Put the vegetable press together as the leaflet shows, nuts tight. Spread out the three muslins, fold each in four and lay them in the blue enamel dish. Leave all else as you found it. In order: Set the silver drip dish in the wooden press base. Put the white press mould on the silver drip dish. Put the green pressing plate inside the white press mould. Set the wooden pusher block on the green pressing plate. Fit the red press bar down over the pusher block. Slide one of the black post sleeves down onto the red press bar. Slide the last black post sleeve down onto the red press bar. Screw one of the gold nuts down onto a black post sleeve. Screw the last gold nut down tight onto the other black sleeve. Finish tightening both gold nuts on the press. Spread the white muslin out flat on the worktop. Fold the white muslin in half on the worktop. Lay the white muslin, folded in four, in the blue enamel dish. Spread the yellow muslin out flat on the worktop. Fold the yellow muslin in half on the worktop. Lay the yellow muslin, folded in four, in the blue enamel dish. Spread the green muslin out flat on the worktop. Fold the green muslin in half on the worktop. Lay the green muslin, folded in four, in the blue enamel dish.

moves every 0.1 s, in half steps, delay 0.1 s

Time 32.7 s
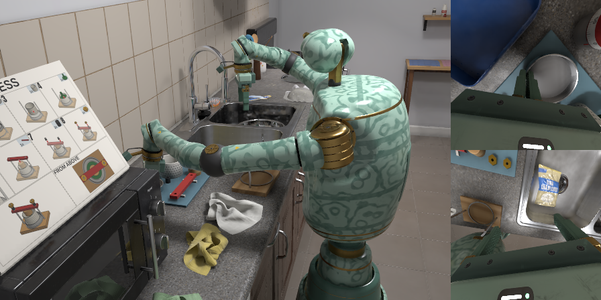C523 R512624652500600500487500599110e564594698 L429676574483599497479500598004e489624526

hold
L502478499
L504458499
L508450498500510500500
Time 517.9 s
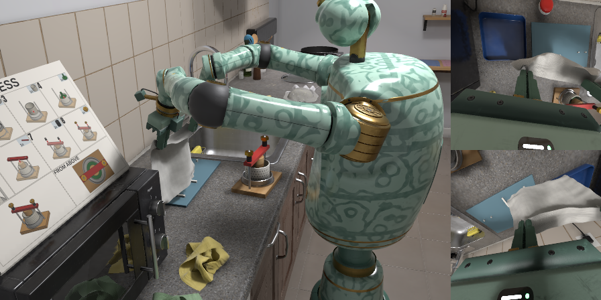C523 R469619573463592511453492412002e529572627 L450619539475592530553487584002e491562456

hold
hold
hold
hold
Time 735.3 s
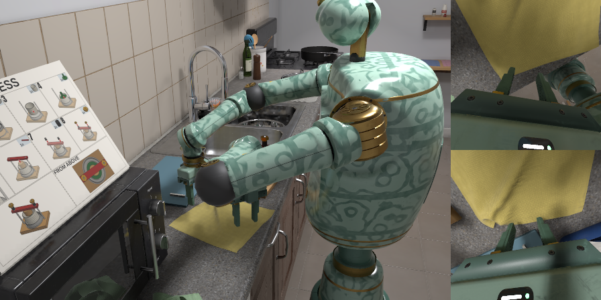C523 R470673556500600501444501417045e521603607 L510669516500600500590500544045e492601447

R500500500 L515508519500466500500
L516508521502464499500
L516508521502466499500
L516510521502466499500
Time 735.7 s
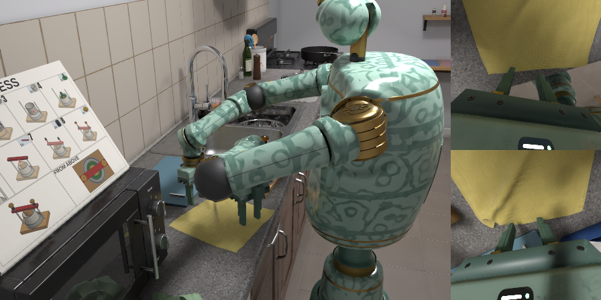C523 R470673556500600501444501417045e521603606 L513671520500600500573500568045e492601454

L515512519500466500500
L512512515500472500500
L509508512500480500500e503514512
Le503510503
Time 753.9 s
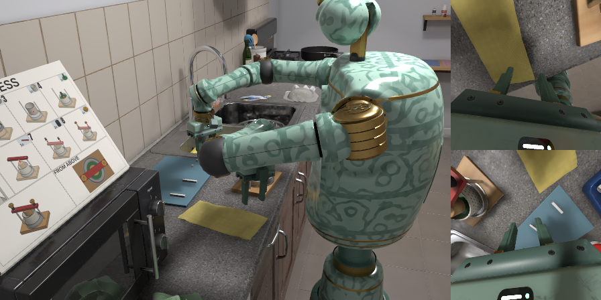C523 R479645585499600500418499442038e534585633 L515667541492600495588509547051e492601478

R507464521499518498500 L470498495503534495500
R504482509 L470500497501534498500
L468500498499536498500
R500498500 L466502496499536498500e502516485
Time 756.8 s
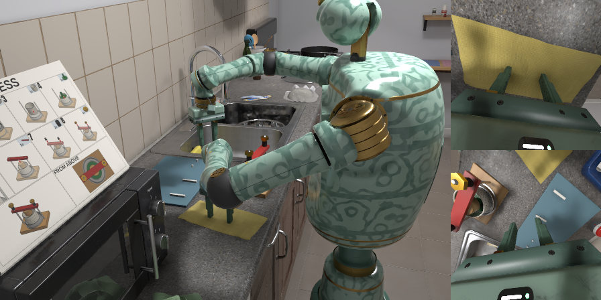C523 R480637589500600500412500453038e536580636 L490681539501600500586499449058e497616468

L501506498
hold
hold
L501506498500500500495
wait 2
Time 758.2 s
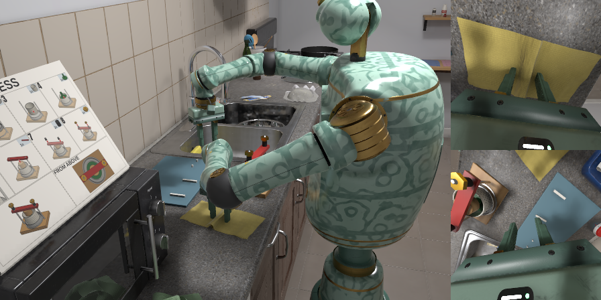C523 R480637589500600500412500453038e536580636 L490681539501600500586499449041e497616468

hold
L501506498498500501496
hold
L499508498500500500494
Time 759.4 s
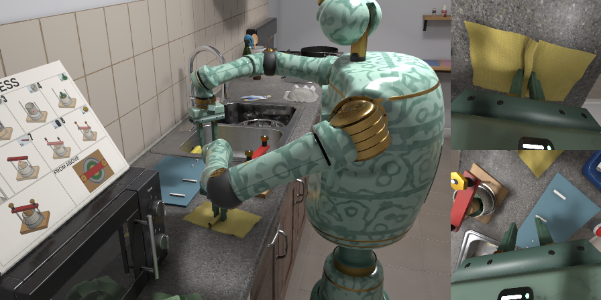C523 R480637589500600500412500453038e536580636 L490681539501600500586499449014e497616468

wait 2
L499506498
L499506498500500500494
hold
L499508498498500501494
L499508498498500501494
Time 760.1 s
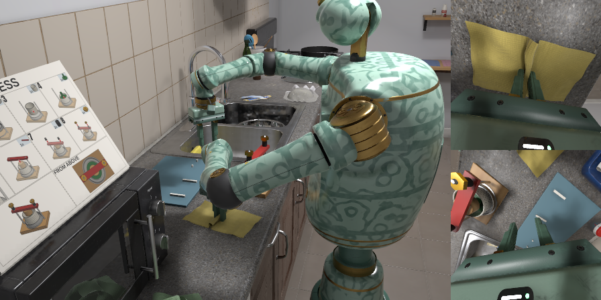C523 R480637589500600500412500453038e536580636 L490681539501600500586499449010e497616468

L499506498500500500495
hold
hold
hold
L500500500
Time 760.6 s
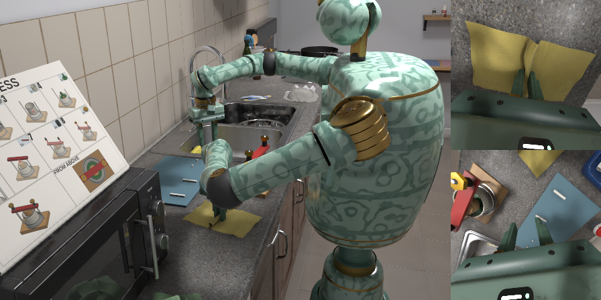C523 R480637589500600500412500453038e536580636 L490681539501600500586499449010e497616468

L499494498
L502482499
L502470499
L502466499
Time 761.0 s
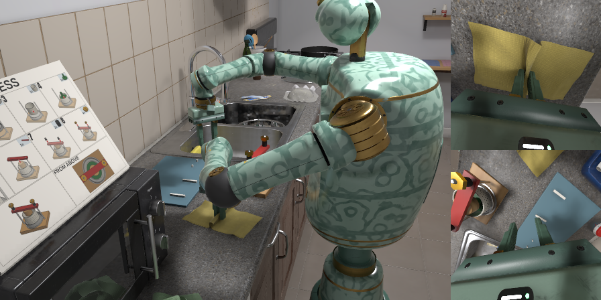C523 R480637589500600500412500453038e536580636 L490678539501600500586499449010e496615468

L500468500499500502500
L500468500
L502470499
L502474499
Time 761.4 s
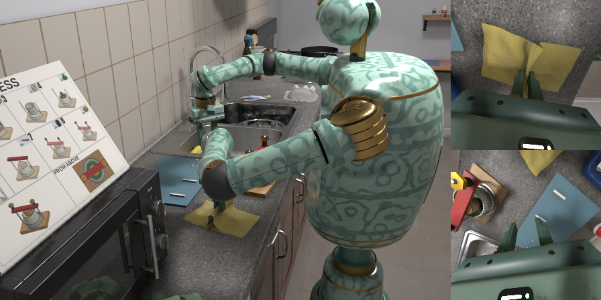C523 R480637589500600500412500453038e536580636 L490671539500600499586500449010e494609468

L500482500
L500490500
hold
hold
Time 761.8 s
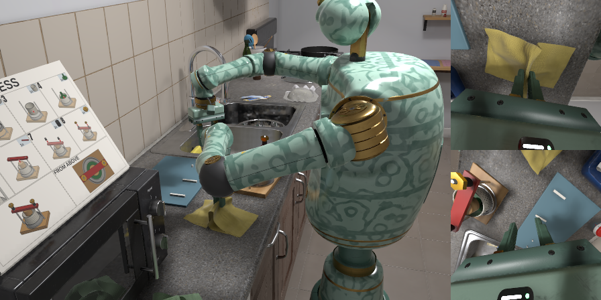C523 R480637589500600500412500453038e536580636 L490668539500600499586500449010e493608468

hold
L502504499
L502510499
L500518500
L500524500
L502526499502500499500
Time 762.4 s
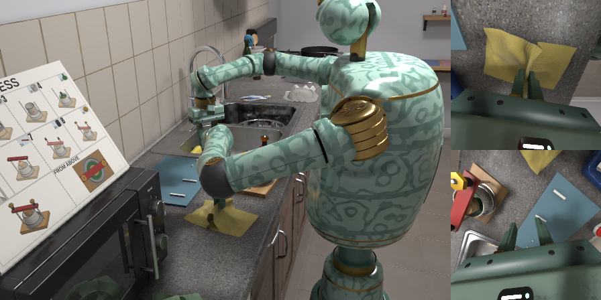C523 R480637589500600500412500453038e536580636 L490671539500600499586500449010e494610468

L502526499
L499526498
L500526500
L500520500
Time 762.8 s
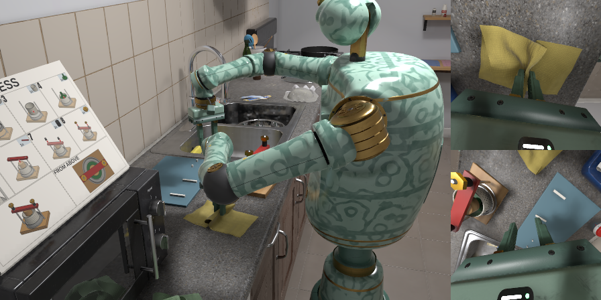C523 R480637589500600500412500453038e536580636 L490676539500600500586500449010e495613468

L502512499500500500500
L502508499
hold
hold
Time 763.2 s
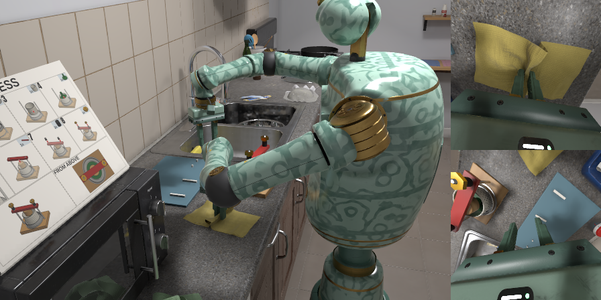C523 R480637589500600500412500453038e536580636 L490680539500600500586500449010e496615468

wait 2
L501500498
L501502498
L500506500
L500506500
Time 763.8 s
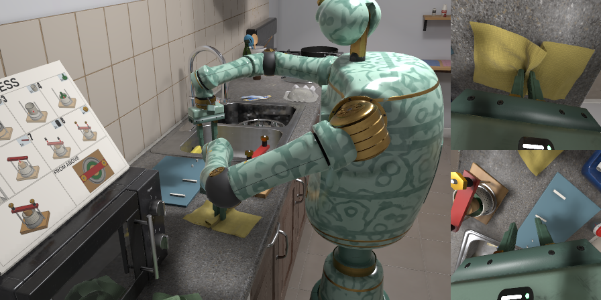C523 R480637589500600500412500453038e536580636 L490680539500600500586500449010e496615468

L500504500
L502504499
hold
hold
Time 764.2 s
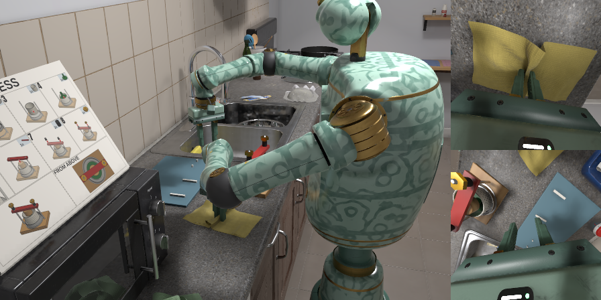C523 R480637589500600500412500453038e536580636 L490681539500600500586500449010e496615468

L500504500
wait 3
L502504499499500498510
L502504499499500498505
hold
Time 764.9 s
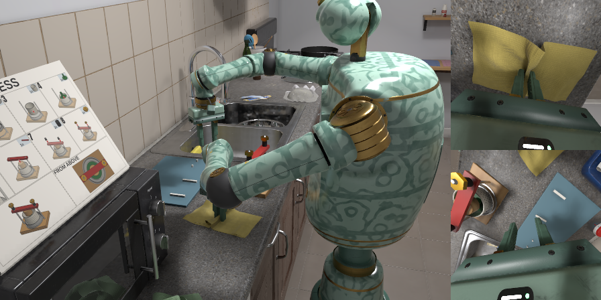C523 R480637589500600500412500453038e536580636 L490681539501600500586499449014e496615468

hold
hold
hold
L502504499500500500505
hold
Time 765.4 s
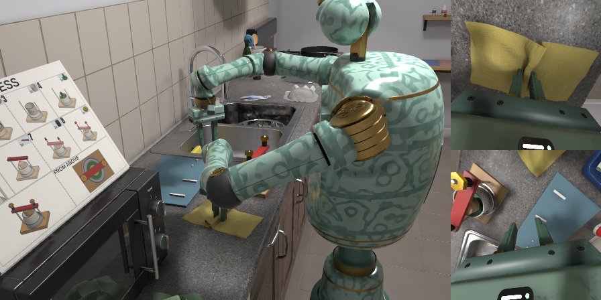C523 R480637589500600500412500453038e536580636 L490681539501600500586499449015e496615468

hold
L499504498
L499504498500500500505
hold
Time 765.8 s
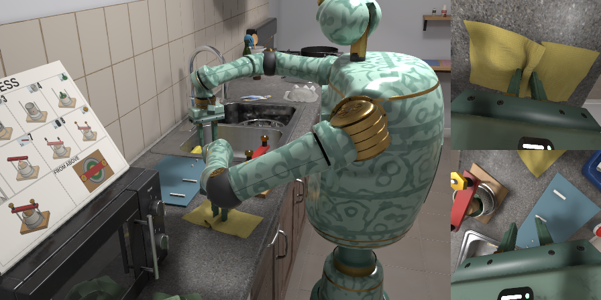C523 R480637589500600500412500453038e536580636 L490681539500600500586500449025e496615468

L502506499499500498506
hold
L501504498500500500505
hold
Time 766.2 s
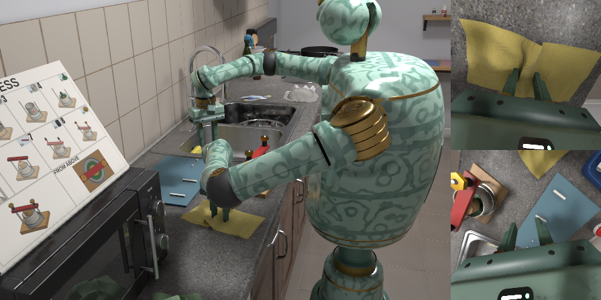C523 R480637589500600500412500453038e536580636 L490681539501600500586500449035e496615468

L500504500500500500505
hold
L499504498499500498506
hold
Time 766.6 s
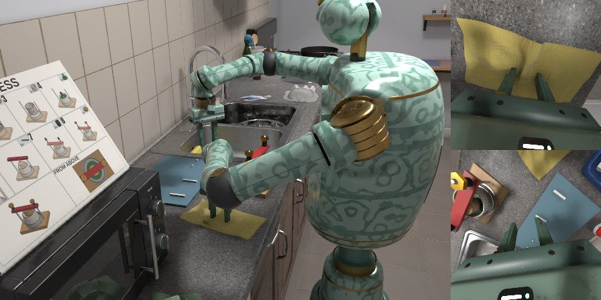C523 R480637589500600500412500453038e536580636 L490681539500600500586500449045e496616468

L499506498498500501505
L502504499
L502504499500500500506
hold
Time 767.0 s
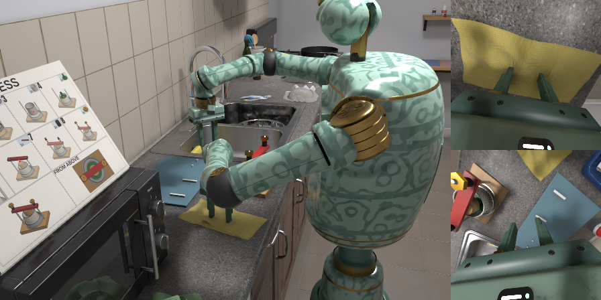C523 R480637589500600500412500453038e536580636 L490681539500600500586500449055e496615468

L501504498499500498505
hold
L499504498500500500506
hold
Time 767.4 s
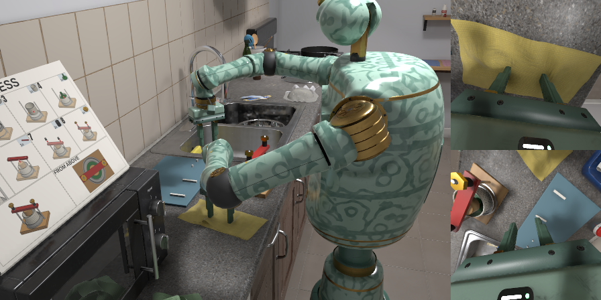C523 R480637589500600500412500453038e536580636 L490681539501600500586499449065e496615468

L500506500500500500505
hold
L499504498498500499506
hold
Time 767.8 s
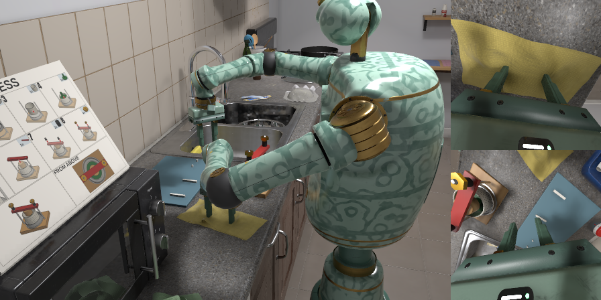C523 R480637589500600500412500453038e536580636 L490681539501600500586500449075e496615468

L500504500500500500500
hold
hold
hold
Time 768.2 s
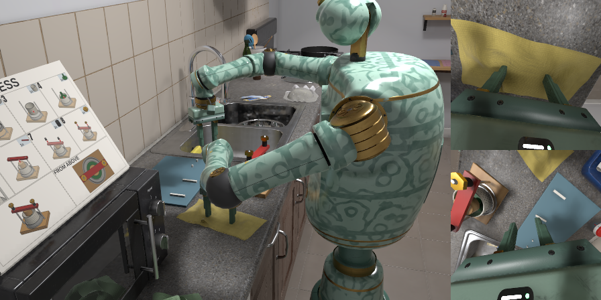C523 R480637589500600500412500453038e536580636 L490681539500600500586500449076e496615468

L499496498500500500497
L497486495500500500490
L485476491
L476474488500498500493
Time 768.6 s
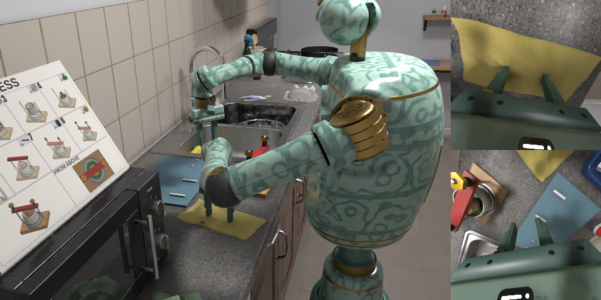C523 R480637589500600500412500453038e536580636 L488678538500600500586500449066e495614467

L469482485
L463490485500500500494
L465504484
L472516487
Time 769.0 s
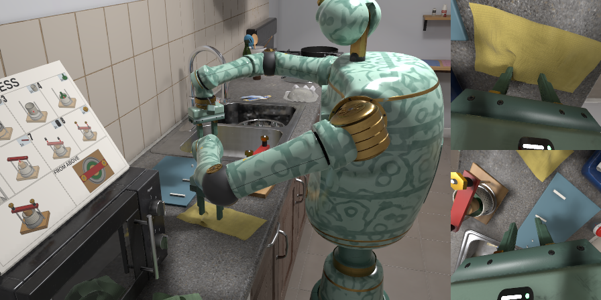C523 R480637589500600500412500453038e536580636 L481676535500600500587500450053e495612465

L483520492
L493520498
L498512501
hold
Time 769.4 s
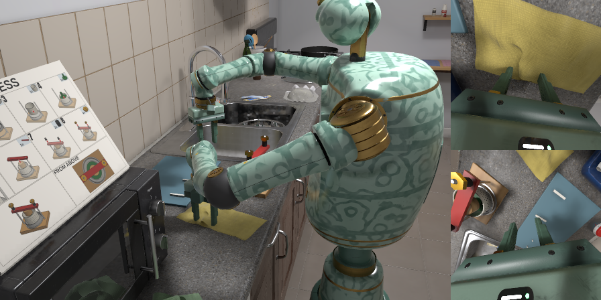C523 R480637589500600500412500453038e536580636 L479680534500600500587500450053e495614465

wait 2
L502500499
L502502499
L502504499
L500504500
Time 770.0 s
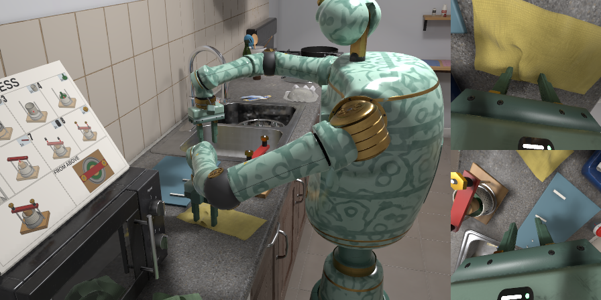C523 R480637589500600500412500453038e536580636 L479680534500600500587500450053e496614465

L500504500
L502504499500500500497
L501504498500498500509
L499504498
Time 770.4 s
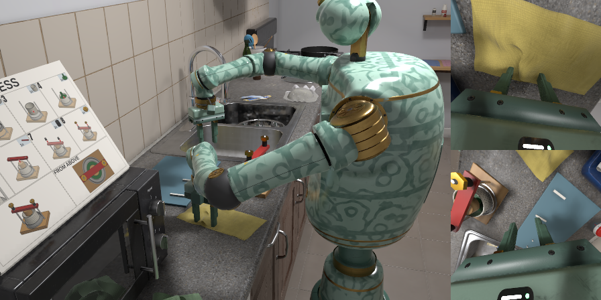C523 R480637589500600500412500453038e536580636 L479681534500600500587500450050e496614465

L500504500500500500500
hold
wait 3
L500504500500500500505
L498504501
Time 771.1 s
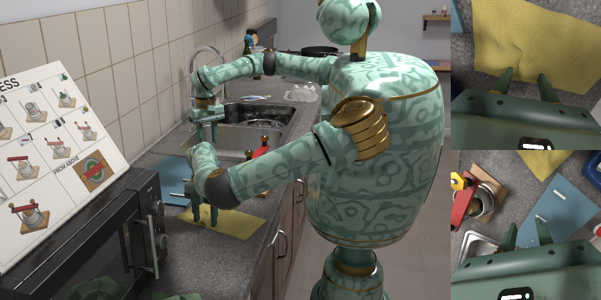C523 R480637589500600500412500453038e536580636 L479681534500600500587500450052e496614465

L496504501500500500508
L494504502
L494502502500500500504
L494504502
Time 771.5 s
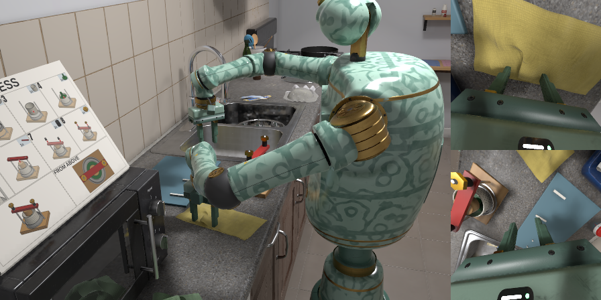C523 R480637589500600500412500453038e536580636 L478681534501600500587499450061e496614466

L496504501500500500505
L496504501
L496504501500500500505
L496502501
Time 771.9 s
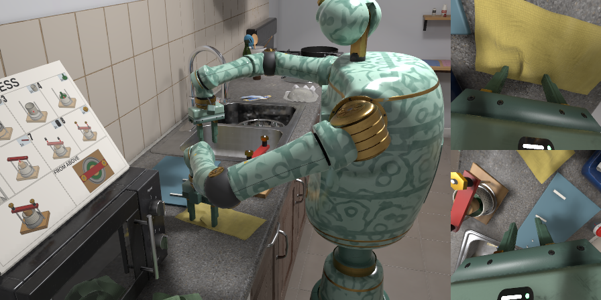C523 R480637589500600500412500453038e536580636 L477681535501600500587499450070e496614466

L497504503500500500505
L495504503
L496504501500500500504
L496504501
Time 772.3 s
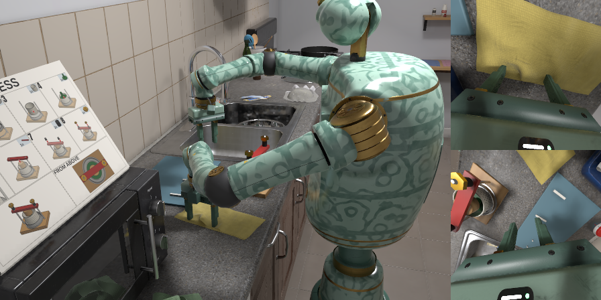C523 R480637589500600500412500453038e536580636 L476681536501600500587499450079e496614467

L496504501500500500505
L494504502
L494504502498500501504
L494504502
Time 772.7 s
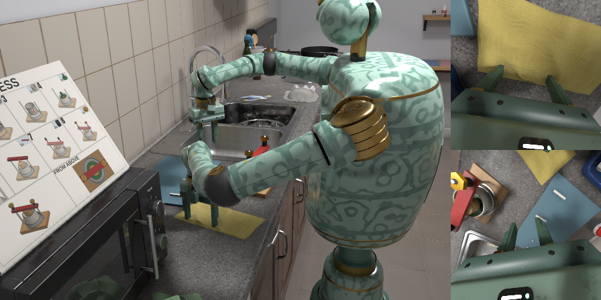C523 R480637589500600500412500453038e536580636 L475681536501600500587499450087e496614468

hold
hold
L500504500
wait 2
L502494499
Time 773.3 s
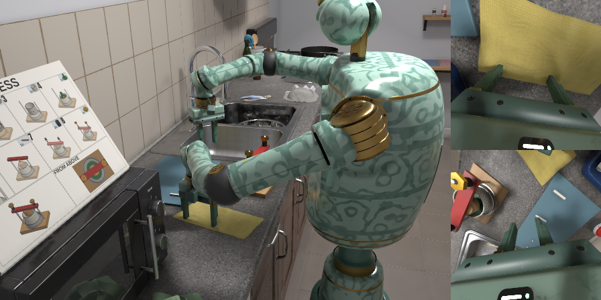C523 R480637589500600500412500453038e536580636 L474681537500600499587499450091e496614469

L504484499500498500490
L513476503
L527476507500500500485
L540484510500502500500
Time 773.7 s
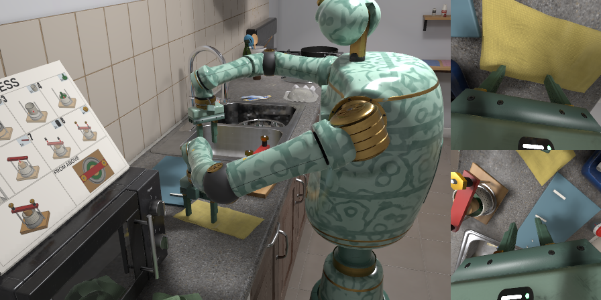C523 R480637589500600500412500453038e536580636 L477677537500600500587499451071e495612468

L547494513502504499492
L547502513
L544510511500502500496
L531516508
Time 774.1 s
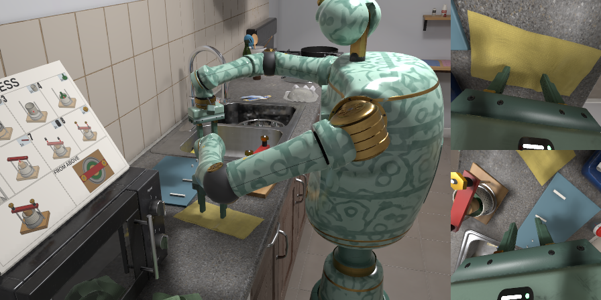C523 R480637589500600500412500453038e536580636 L486677540500600500586500449060e495612468

L516518504500502500500
L504512501
hold
hold
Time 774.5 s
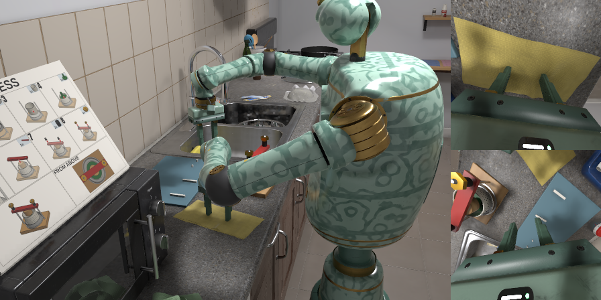C523 R480637589500600500412500453038e536580636 L489680540500600500585500448059e496615469

hold
L502500499
L502504499
L500506500
L500508500
L500508500
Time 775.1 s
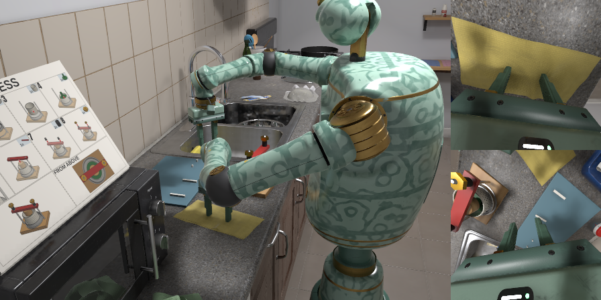C523 R480637589500600500412500453038e536580636 L489681540500600500585500448060e496615469

L502508499
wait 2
L500508500500500500500
hold
L502506499
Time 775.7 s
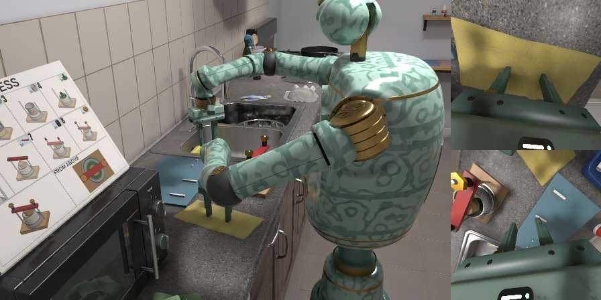C523 R480637589500600500412500453038e536580636 L489681541501600500585499448060e497615470

hold
hold
hold
L500506500500500500494
hold
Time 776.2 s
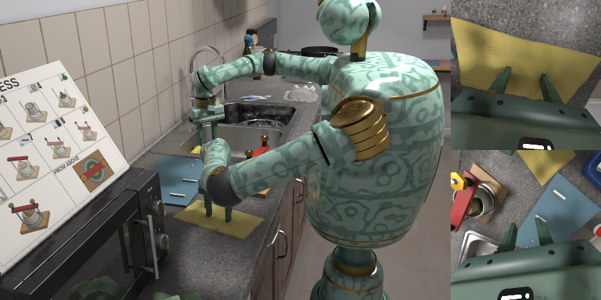C523 R480637589500600500412500453038e536580636 L489681541501600500585499448059e496615470

L502506499500500500490
L501506498
L499508498500500500510
hold
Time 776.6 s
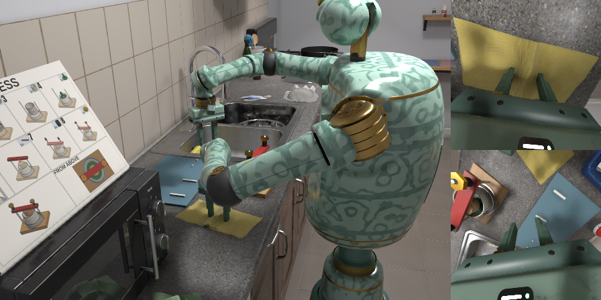C523 R480637589500600500412500453038e536580636 L489681541501600500585499448046e497615470

L501506498
hold
L501506498500500500493
L501508498
hold
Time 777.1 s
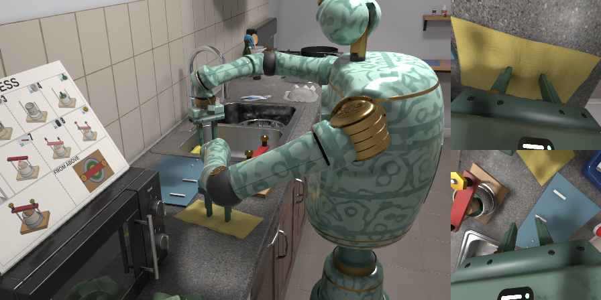C523 R480637589500600500412500453038e536580636 L489681541501600500585499448049e497615470

L499506498
L499506498498500501497
hold
L501508498500500500494
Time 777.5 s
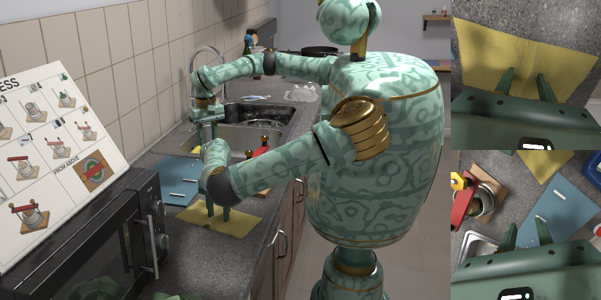C523 R480637589500600500412500453038e536580636 L489681541501600500585499448046e497615470

hold
L501506498500500500497
hold
L499508498498500501494
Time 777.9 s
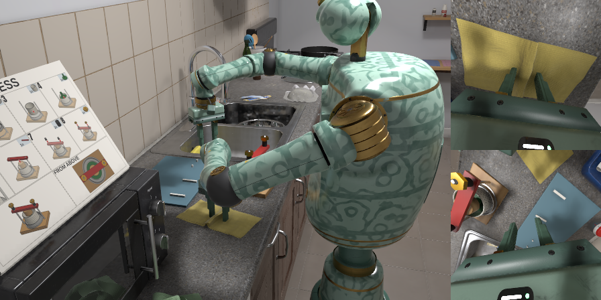C523 R480637589500600500412500453038e536580636 L489681541501600500585499448038e497615470

hold
L501506498500500500496
hold
L499508498500500500495
